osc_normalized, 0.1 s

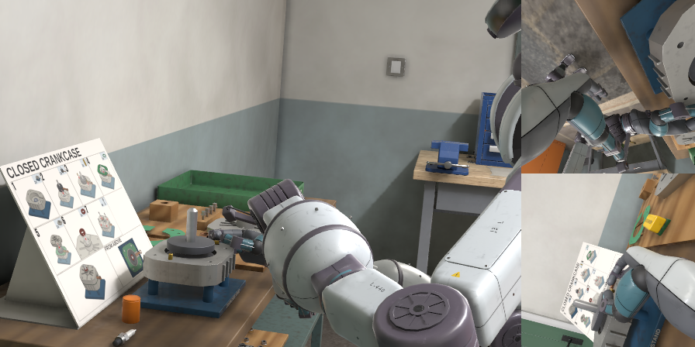R 698 2 962, 65 73 23, 76 -65 -10, 4, tips 25 39 134, 27 74 135, 9 55 83. L 517 40 935, -5 -99 -16, 17 -17 97, 119, tips 21 14 152, 30 -130 154, 6 -130 154. Base. Camera 272 1553 1380, 21 -96 -17, -97 -23 7

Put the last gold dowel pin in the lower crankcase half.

[0.000, 0.000, 0.000, 0.000, 0.000, 0.000, 0.93, 0.000, 0.000, 0.000, 0.000, 0.000, 0.000, 0.000, -0.001, 0.018, 0.000, 0.000, 0.000, 0.000, 0.000, 0.000, -1.00, 0.000, 0.000, 0.000, 0.000, 0.000, 0.000, 0.000, 0.000, 0.000, 0.000, 0.000, 0.000]
